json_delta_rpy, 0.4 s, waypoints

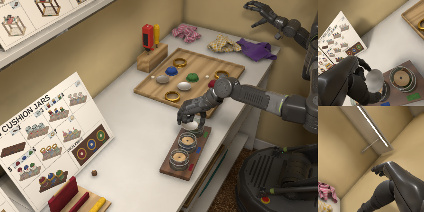R 410 -321 183, 89 -22 -41, 43 9 90, 96, tips 15 -12 123, 21 106 124, 4 106 125, -13 107 122, -28 104 102. L 396 518 113, 5 8 -100, -98 -21 -6, 40, tips 15 -10 124, 15 -86 125, 6 -43 69, -10 -40 62, -21 -40 56. Base. Camera 43 1491 1025, 34 -70 -63, -90 -44 0

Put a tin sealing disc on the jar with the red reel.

{"right": {"position": {"x": -0.1, "y": -0.1, "z": 0.1}, "rotation": {"roll": 0.1, "pitch": 0.1, "yaw": 0.0}, "thumb": {"thumb_x": 0.0, "thumb_y": 0.1, "thumb_z": 0.0}, "index": {"index_x": 0.0, "index_y": -0.1, "index_z": 0.0}, "ring": {"ring_x": 0.0, "ring_y": -0.1, "ring_z": 0.0}}, "left": {"position": {"x": -9.0, "y": 94.7, "z": 3.1}, "rotation": {"roll": -3.9, "pitch": 1.1, "yaw": 15.2}, "grip": 0.26, "thumb": {"thumb_x": 0.2, "thumb_y": -3.7, "thumb_z": 0.0}, "index": {"index_x": 0.1, "index_y": 3.1, "index_z": 0.0}, "middle": {"middle_x": 0.0, "middle_y": 0.0, "middle_z": 0.5}, "ring": {"ring_x": -0.1, "ring_y": 0.2, "ring_z": 0.3}, "little": {"little_x": 0.3, "little_y": 0.5, "little_z": 0.3}}}
